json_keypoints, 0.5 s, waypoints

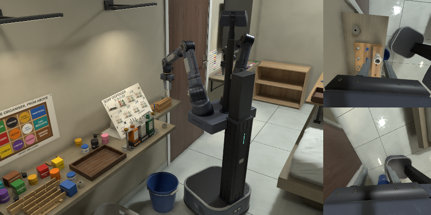R 402 -441 196, 0 0 -100, -100 -4 0, 55. L 496 158 173, 0 0 -100, -94 -35 0, 39. Base. Camera -1305 1409 982, 76 -50 -41, -56 -83 -2
{"right": {"points": [401.4, -441.2, 316.0, 439.1, -439.0, 196.1, 364.1, -442.3, 195.9]}, "left": {"points": [496.7, 157.3, 293.2, 468.4, 147.5, 173.2, 523.9, 168.0, 173.1]}, "base": [0.0, 0.0, 0.000]}

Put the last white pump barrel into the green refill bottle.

{"right": {"points": [401.3, -441.2, 316.0, 439.0, -439.1, 196.1, 364.0, -442.3, 195.9]}, "left": {"points": [496.3, 158.2, 277.7, 485.3, 154.0, 157.8, 505.5, 161.5, 157.6]}, "base": [0.1, 0.0, 0.000]}
